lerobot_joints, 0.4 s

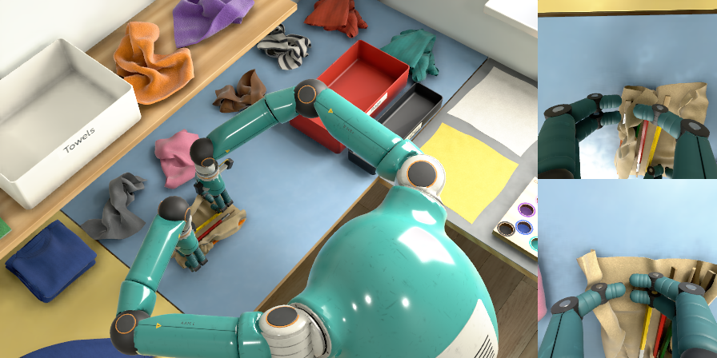R joints 125 35 -107 74 -70 65 60, 573 -26 4, 0 0 -100, -100 1 0, 4, tips 0 -11 130, 12 11 131, -12 10 131. L joints 93 59 -62 107 -99 91 63, 498 151 28, 1 0 -100, 100 -7 1, 14, tips 0 16 129, 12 -15 130, -12 -15 130. Torso joints 363. Base. Camera -264 627 1614, 39 -41 -82, -76 -65 -4
{"right_j1.pos": 125.1, "right_j2.pos": 34.7, "right_j3.pos": -107.2, "right_j4.pos": 74.1, "right_j5.pos": -70.4, "right_j6.pos": 64.6, "right_j7.pos": 60.2, "right_grip.pos": 4, "right_thumb_x.pos": 0.0, "right_thumb_y.pos": -11.1, "right_thumb_z.pos": 129.6, "right_index_x.pos": 11.5, "right_index_y.pos": 10.6, "right_index_z.pos": 130.9, "right_middle_x.pos": -11.5, "right_middle_y.pos": 10.3, "right_middle_z.pos": 130.7, "left_j1.pos": 92.9, "left_j2.pos": 59.0, "left_j3.pos": -61.8, "left_j4.pos": 106.8, "left_j5.pos": -98.6, "left_j6.pos": 91.2, "left_j7.pos": 63.3, "left_grip.pos": 11, "left_thumb_x.pos": 0.0, "left_thumb_y.pos": 16.0, "left_thumb_z.pos": 129.1, "left_index_x.pos": 11.5, "left_index_y.pos": -14.8, "left_index_z.pos": 130.3, "left_middle_x.pos": -11.5, "left_middle_y.pos": -14.7, "left_middle_z.pos": 130.1, "t1.pos": 363.2, "forward.pos": 0.0, "left.pos": 0.0, "turn_left.pos": 0.0}

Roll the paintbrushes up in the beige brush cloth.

{"right_j1.pos": 125.1, "right_j2.pos": 34.7, "right_j3.pos": -107.2, "right_j4.pos": 74.1, "right_j5.pos": -70.5, "right_j6.pos": 64.5, "right_j7.pos": 60.3, "right_grip.pos": 4, "right_thumb_x.pos": 0.0, "right_thumb_y.pos": -11.3, "right_thumb_z.pos": 129.7, "right_index_x.pos": 11.5, "right_index_y.pos": 10.7, "right_index_z.pos": 130.8, "right_middle_x.pos": -11.5, "right_middle_y.pos": 10.7, "right_middle_z.pos": 130.5, "left_j1.pos": 92.7, "left_j2.pos": 58.5, "left_j3.pos": -62.2, "left_j4.pos": 106.5, "left_j5.pos": -99.5, "left_j6.pos": 90.8, "left_j7.pos": 62.4, "left_grip.pos": 11, "left_thumb_x.pos": 0.0, "left_thumb_y.pos": 16.3, "left_thumb_z.pos": 129.6, "left_index_x.pos": 11.5, "left_index_y.pos": -14.3, "left_index_z.pos": 130.7, "left_middle_x.pos": -11.5, "left_middle_y.pos": -14.3, "left_middle_z.pos": 130.6, "t1.pos": 363.2, "forward.pos": 0.0, "left.pos": 0.0, "turn_left.pos": 0.0}
